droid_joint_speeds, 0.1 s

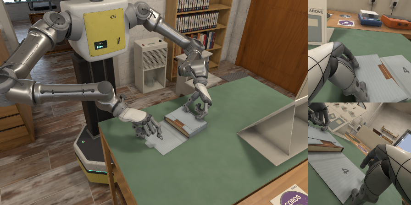R joints 54 59 -64 113 -163 41 -113, 650 -123 26, 42 20 -89, 80 38 47, 37, tips 13 14 128, 16 88 129, 7 47 80, -11 43 71. L joints 37 48 -48 112 41 -46 80, 661 98 34, -1 -67 -74, -100 0 1, 26, tips 15 -22 122, 17 -80 124, 7 -47 80, -11 -43 71. Torso joints 662. Base. Camera 1126 -502 630, -63 52 -58, 63 78 2

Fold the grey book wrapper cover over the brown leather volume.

[0.17, 0.07, 0.01, 0.09, 0.21, 0.09, -0.04, 0.62, 0.000, -0.014, -0.002, 0.000, 0.000, 0.000, 0.000, 0.000, 0.000, 0.000, 0.000, 0.000, 0.00, 0.00, 0.00, 0.00, 0.00, 0.00, 0.00, 0.71, 0.000, 0.000, 0.000, 0.000, 0.000, 0.000, 0.000, 0.000, 0.000, 0.000, 0.000, 0.000, 0.000, 0.000, 0.000, 0.00]
